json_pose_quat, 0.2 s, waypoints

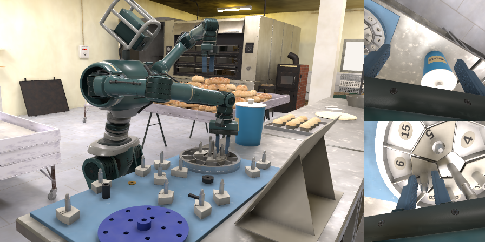R 515 -70 67, -1 0 -100, -97 -25 1, 25. L 356 217 375, 0 0 -100, 0 100 0, 110. Base. Camera 781 -1221 436, -35 91 -21, 93 37 3
{"right": {"position": [0.515, -0.070, 0.067], "rotation": [0.001, 0.789, -0.614, -0.004], "gripper": 0.025}, "left": {"position": [0.356, 0.217, 0.375], "rotation": [0.000, -0.001, 1.000, -0.001], "gripper": 0.110}, "base": [0.000, 0.000, 0.000]}

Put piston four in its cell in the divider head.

{"right": {"position": [0.515, -0.072, 0.096]}}
